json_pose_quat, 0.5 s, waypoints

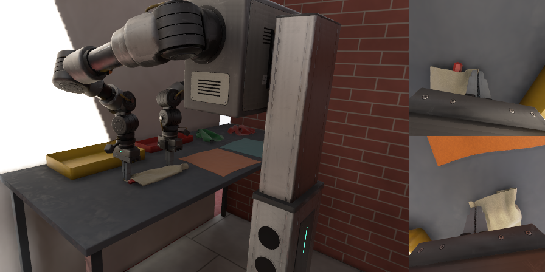R 469 -97 13, 0 0 -100, -100 0 0, 2. L 477 118 13, 0 0 -100, 100 0 0, 2. Base. Camera -392 718 448, 62 -75 -25, -76 -64 4
{"right": {"position": [0.469, -0.097, 0.013], "rotation": [0.002, -0.708, 0.706, -0.001], "gripper": 0.002}, "left": {"position": [0.477, 0.118, 0.013], "rotation": [0.001, 0.707, 0.707, 0.001], "gripper": 0.002}, "base": [0.000, 0.000, 0.000]}

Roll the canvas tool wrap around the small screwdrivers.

{"right": {"position": [0.462, -0.099, 0.038], "rotation": [0.001, -0.708, 0.706, 0.001], "gripper": 0.000}, "left": {"position": [0.468, 0.117, 0.038], "rotation": [0.000, 0.707, 0.707, 0.002], "gripper": 0.000}}
